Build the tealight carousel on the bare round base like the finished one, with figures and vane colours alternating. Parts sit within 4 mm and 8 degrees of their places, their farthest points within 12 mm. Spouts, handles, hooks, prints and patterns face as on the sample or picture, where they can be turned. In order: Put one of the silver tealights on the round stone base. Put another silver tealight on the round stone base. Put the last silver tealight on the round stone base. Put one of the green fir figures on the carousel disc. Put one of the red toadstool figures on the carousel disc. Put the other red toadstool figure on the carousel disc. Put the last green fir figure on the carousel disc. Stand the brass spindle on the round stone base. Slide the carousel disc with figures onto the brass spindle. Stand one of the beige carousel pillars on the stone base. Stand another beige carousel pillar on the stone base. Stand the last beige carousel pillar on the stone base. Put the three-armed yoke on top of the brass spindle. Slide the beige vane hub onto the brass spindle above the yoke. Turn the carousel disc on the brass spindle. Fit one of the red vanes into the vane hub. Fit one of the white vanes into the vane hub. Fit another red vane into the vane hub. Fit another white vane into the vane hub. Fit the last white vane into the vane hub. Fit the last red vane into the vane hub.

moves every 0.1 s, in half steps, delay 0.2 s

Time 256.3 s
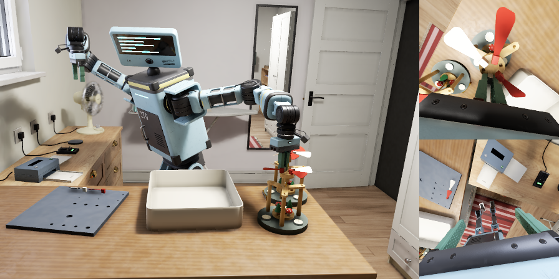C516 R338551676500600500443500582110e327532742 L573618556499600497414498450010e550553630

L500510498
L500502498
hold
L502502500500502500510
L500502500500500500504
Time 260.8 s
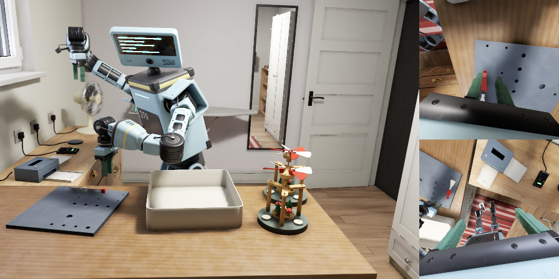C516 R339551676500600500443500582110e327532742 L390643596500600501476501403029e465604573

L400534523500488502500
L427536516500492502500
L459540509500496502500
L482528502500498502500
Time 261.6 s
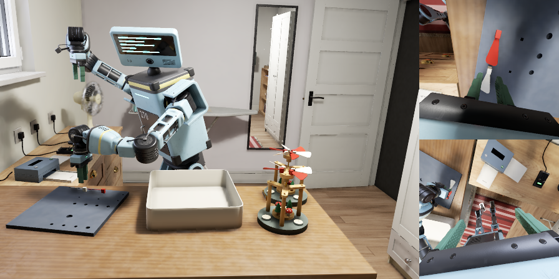C516 R339551676500600500443500582110e327532742 L363654601499600501488501401029e438608582

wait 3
L500522500
L500544502
L500552502500498500500
L500544500
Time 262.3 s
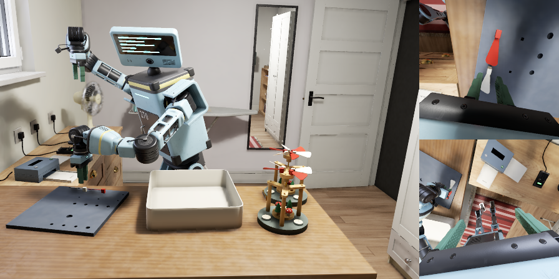C516 R339551676500600500443500582110e327532742 L363655601499600501488501401029e438609582

L500526500
L500508500
hold
L500500500500500500471
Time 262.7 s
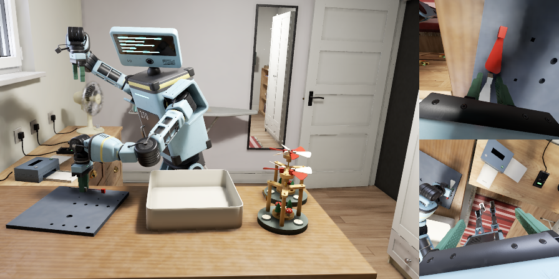C516 R339551676500600500443500582110e327532742 L363665601499600501488501401029e439613584

hold
hold
hold
hold
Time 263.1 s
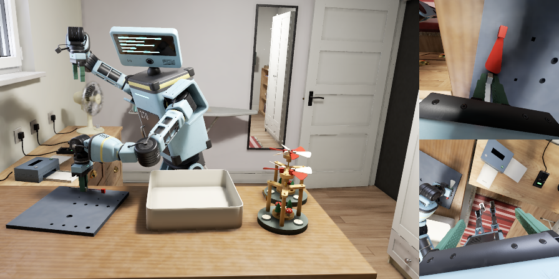C516 R339551676500600500443500582110e327532742 L363665601499600501488501401011e439613584

hold
L500480500
L504460498
L521448494500496500500
L543448489500492498500
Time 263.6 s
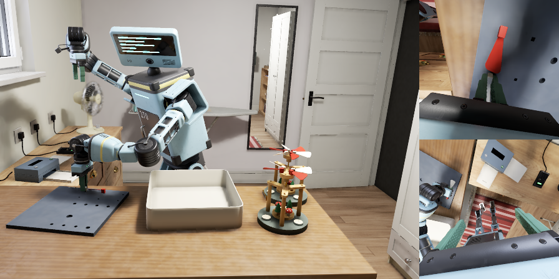C516 R339551676500600500443500582110e327532742 L363663601499600501488501401010e439612584

L576452479500488498500
L601458471500484500500e594478459
L615466467500482500500e610472462
L619468469500482500500
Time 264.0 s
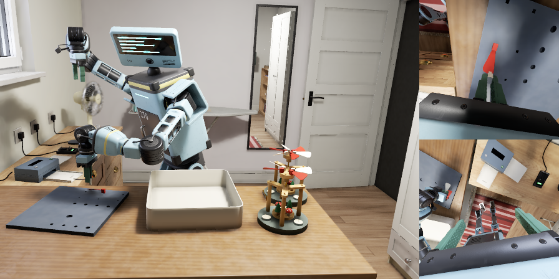C516 R338551676500600500443500582110e327532742 L373652599499600500494500400010e447609578

L619470469502480498500
L619470469502480498500
L617468467500482498500
L617468469500482500500
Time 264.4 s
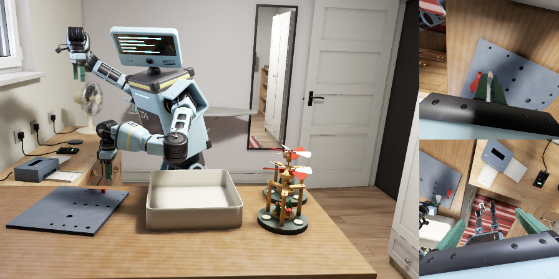C516 R339551676500600500443500582110e327532743 L398645592499600500508500400010e472602572

L619468469500480500500
L617468469502482498500
L617468469502482498500
L617468467500482500500
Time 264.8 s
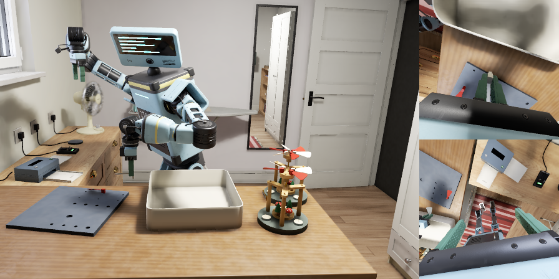C516 R339551676500600500443500582110e327532742 L424638585498600499522500402010e501586573

L617468469500482500500e594376584
L617466467500480498500e581396594
L619468467500480498500e567410599
L619468467500482500500e557426600
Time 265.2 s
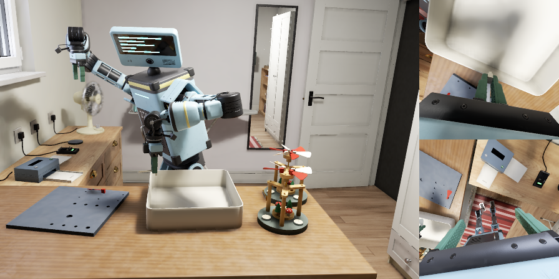C516 R339551676500600500443500582110e327532742 L449631578499600500535500406010e524558587

L619468469500482500500e547446597
L619468469500480498500e538462590
L617468469500480498500e529474581
L617466467500480498500e524482570
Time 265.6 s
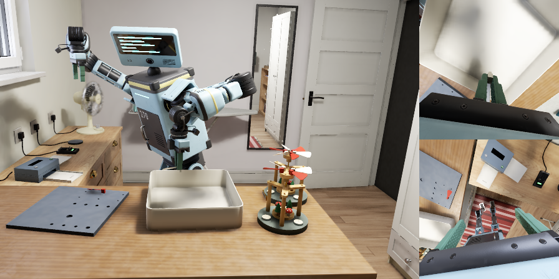C516 R339551676500600500443500582110e327531743 L475624571498600499548500412010e537542609

L617468469500482498500
L617468469500482500500
L617470469500482500500
L617468467500480498500
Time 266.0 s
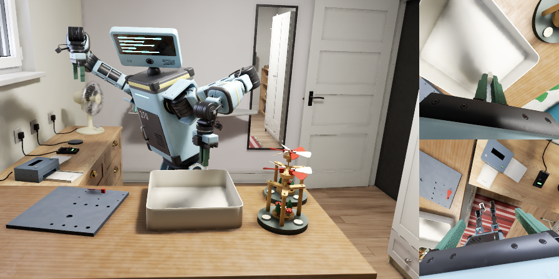C516 R339551676500600500443500582110e327532743 L500617564499600499560500420010e543538625

L617468467500480498500
L615468467500482498500
L617470469500482498500
L617470469500482500500
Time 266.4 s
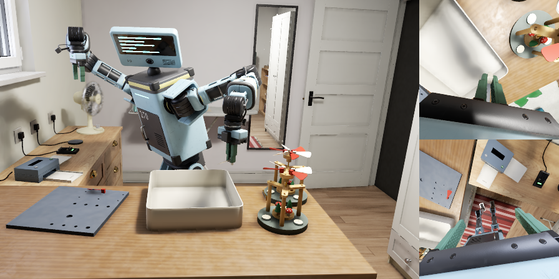C516 R339551676500600500443500582110e327532742 L526610557498600499571501430010e545538630

L615472467500480500500
L615478467500480498500
L609500470500482498500
L598524473500484498500
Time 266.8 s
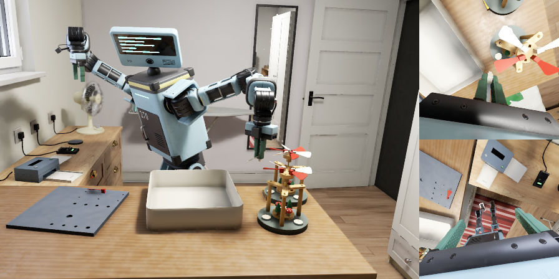C516 R339551676500600500443500582110e327532742 L552604550498600499580501441010e545541627

L564542481500490498500
L531548489
L509532495
hold
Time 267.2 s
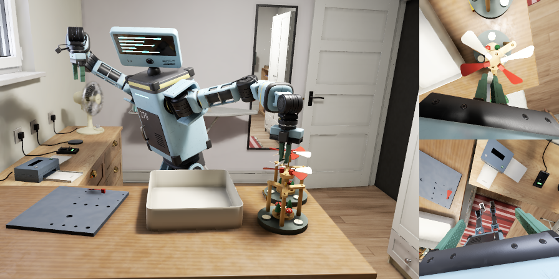C516 R339551676500600500443500582110e327532742 L572608545498600499587501450010e544548617

L498500500
hold
hold
hold
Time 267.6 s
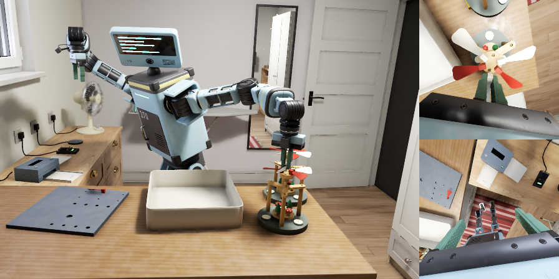C516 R339551676500600500443500582110e327532742 L573612545499600499587501450010e544551616

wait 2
L500502502
L500506504500498500500
L500508504
L500510502
L500510502498500500500
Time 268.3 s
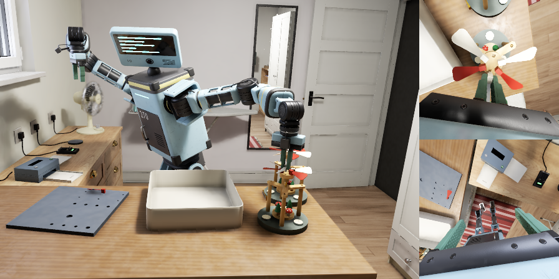C516 R339551676500600500443500582110e327532742 L573612545499600499587501451010e545551617

L500510500
L500508500
L500510498
L500508500500502500500
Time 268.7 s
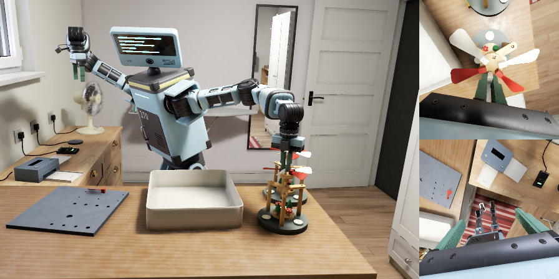C516 R339551676500600500443500582110e327532742 L573614545499600498587500451010e545551618

L500504500500506500500
L498502502500510500500
L498502502502514500500
L496502502502518500500
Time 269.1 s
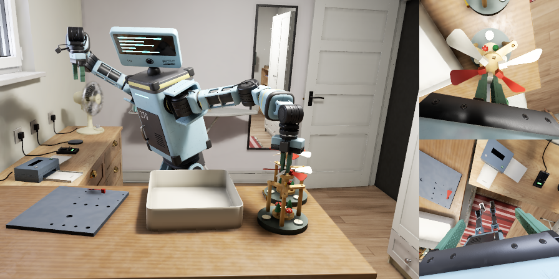C516 R339551676500600500443500582110e327532742 L573615545498600498586500448010e545552617

L496502502500518500500
L496502502500518500500
L496502502500518500500
L496502502500518500500
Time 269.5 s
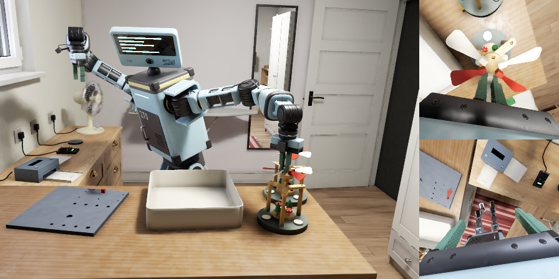C516 R339551676500600500443500582110e327532742 L572615546499600498579500438010e546552618

L498502502500518502500
L498504502500512502500
L500504500500502500500
L502506500500494500500
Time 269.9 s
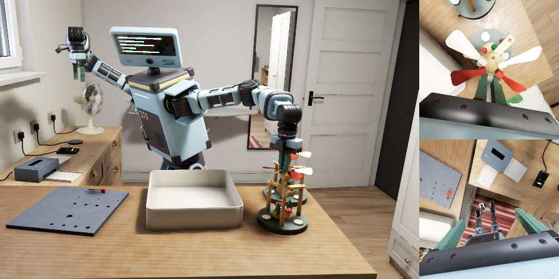C516 R339551676500600500443500582110e327532742 L572615546498600498570500428010e546552619

L502508498500492500500
L502512498500494500500
L502516500
L502518500
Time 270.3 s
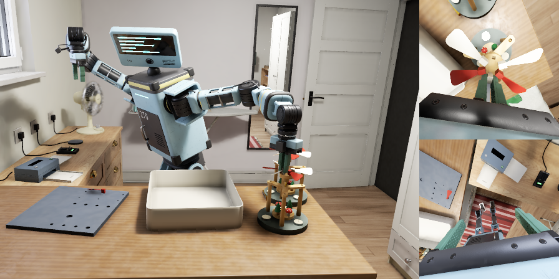C516 R338551676500600500443500582110e327532742 L572616546498600498572500431010e546553619

L500520500
L500522500
L502524500
L502522500
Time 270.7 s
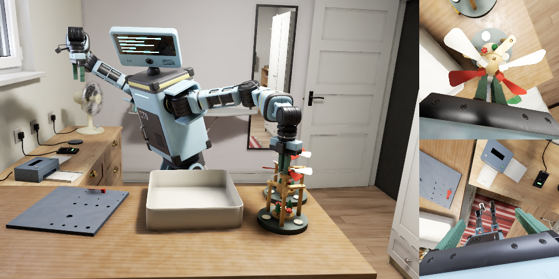C516 R338551676500600500443500582110e327532742 L571618546498600498572500431010e546553619

hold
hold
hold
L502510498
L502502498
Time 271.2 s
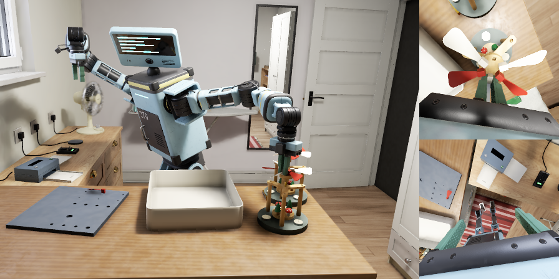C516 R338551676500600500443500582110e327532742 L572618546499600498573499431010e546554619

L502500498
L500500500500500500510
L500500500500500500504
hold
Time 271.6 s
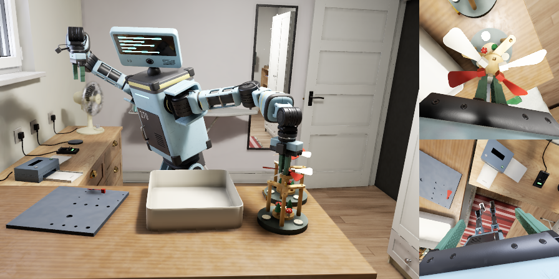C516 R339551675500600500443500582110e327532742 L572618546498600498572500431010e546554619

L500492500
L500482500
L500472500
L496466502
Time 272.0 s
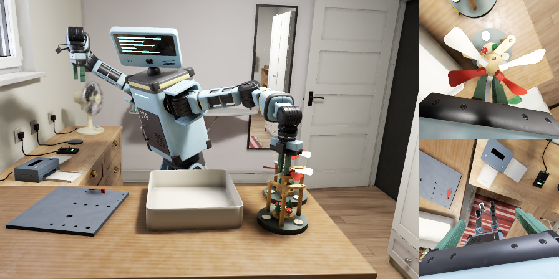C516 R339551676500600500443500582110e327532742 L572617546498600498572500431014e546553619

L479458506500502500500
L455456513500506500515
L422478523500512500500
L397504530500516500500e503468546
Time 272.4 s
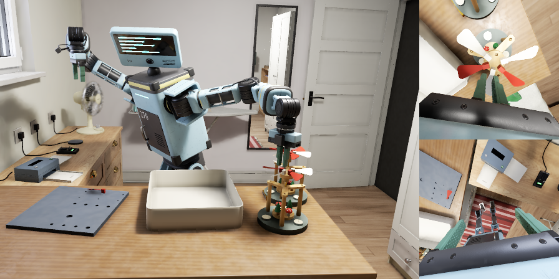C516 R339551676500600500443500582110e327532742 L569609547498600498572500430014e546550620

L385522531500516500500
L381528531500516500500
L381530533500516500500
L381532533500516502500
